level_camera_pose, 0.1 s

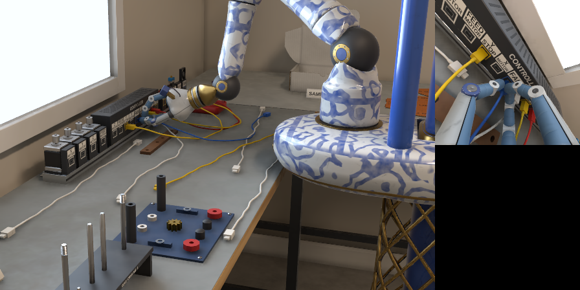R -191 470 1711, -88 41 25, 9 -36 93, 4, tips 0 -14 145, 2 1 141, -10 10 146. Base. Camera 527, 1 31 95, 100 -2 0
R452617678412541525509464593004t500500500i500500500m500500500 B500500500

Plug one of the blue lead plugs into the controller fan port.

R452618678408532523513469594000t500513494i493496495m515486489
